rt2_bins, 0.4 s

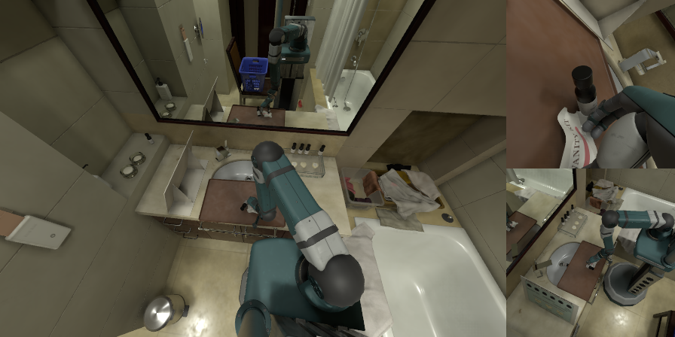R 401 227 800, 20 -10 -97, 67 74 6, 51, tips 13 5 124, 21 70 125, 4 72 125. Base. Head 8 55. Camera 9 183 1755, 57 8 -82, 14 -99 0

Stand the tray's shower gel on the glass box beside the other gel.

0 128 128 128 128 128 128 160 128 128 128 128 128 128 128 128 128 128 128 128 128 128
